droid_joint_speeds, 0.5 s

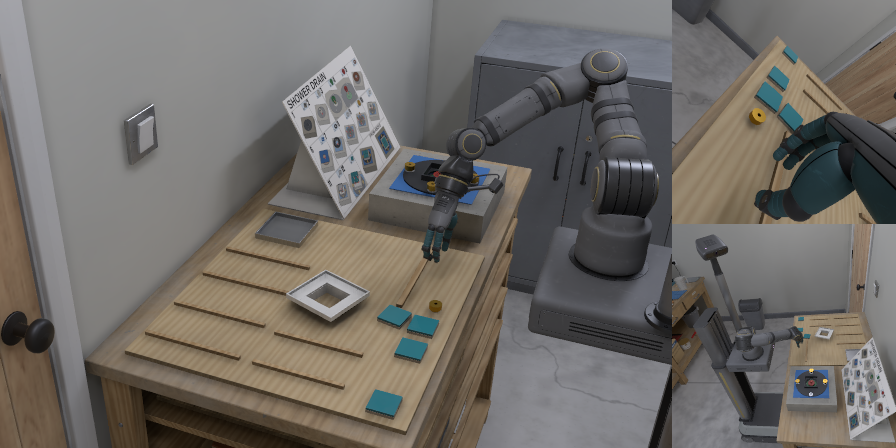R joints 78 60 85 130 -39 38 -49, 373 83 78, 0 0 -100, 21 98 0, 32, tips 12 17 104, 18 61 105, 4 62 105. Torso joints 585. Base. Camera 79 1462 947, 30 -81 -50, -93 -36 2

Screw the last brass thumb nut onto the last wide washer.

[-0.66, -0.01, -0.23, -0.06, -0.14, -0.21, 0.17, 0.60, 0.000, 0.000, 0.000, 0.000, 0.000, 0.000, 0.000, 0.000, 0.000, -0.002, 0.000, 0.000, 0.000]
